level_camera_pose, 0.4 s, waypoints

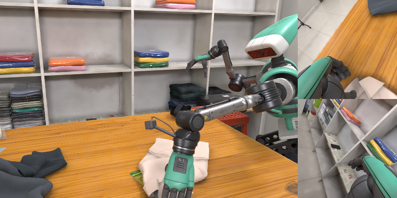R 297 281 1606, -18 98 9, -89 -21 40, 96, tips 15 -12 123, 21 106 124, 4 106 125, -13 107 122, -28 104 102. L 58 457 630, -11 94 32, 18 -30 94, 36, tips 15 -21 124, 21 -72 125, 4 -73 125, -13 -73 122, -28 -75 109. Camera 484, 0 27 96, 100 -1 0
R574570652482598509411479540096t500500500i500500500m500500500r500500500l500500500 L514614407489594532518470594036t500500500i500500500m500500500r500500500l500500500

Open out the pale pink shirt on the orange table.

L515601411491595530518472594036l499500500
